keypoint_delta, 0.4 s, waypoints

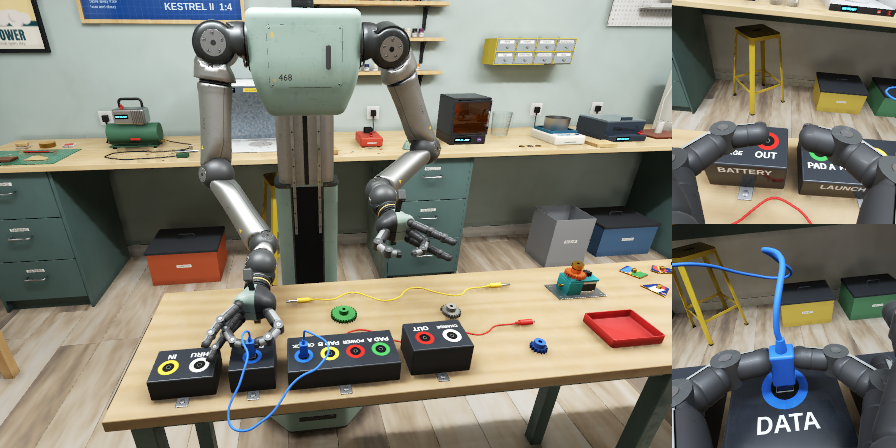R -171 538 578, 6 21 -98, -100 -1 -6, 11, tips 0 -17 128, 23 77 145, 0 12 131, -23 77 146. L 156 419 728, 13 20 -97, -99 -1 -13, 20, tips 0 20 129, 23 -103 129, 0 -18 130, -23 -103 129. Base. Camera 631, 0 43 91, 100 0 0

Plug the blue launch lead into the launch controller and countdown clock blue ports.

R500505502489500500511500501t500515491i500500500m500475482r500500500 L500500500495500499504500500t500500501i500501501m500500500r500500500 B500500500
